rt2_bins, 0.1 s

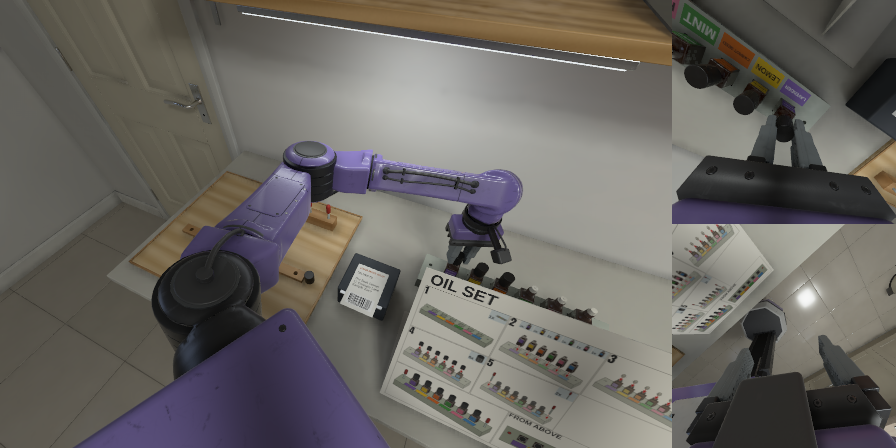R 309 -280 1242, 0 0 -100, 0 -100 0, 94. L 552 190 971, 0 0 -100, -77 64 0, 24. Base. Head 53 50. Camera 96 61 1537, 39 51 -77, 80 -60 0

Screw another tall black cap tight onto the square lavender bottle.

0 128 128 128 128 128 128 0 128 128 128 127 128 151 216 128 128 128 128 128
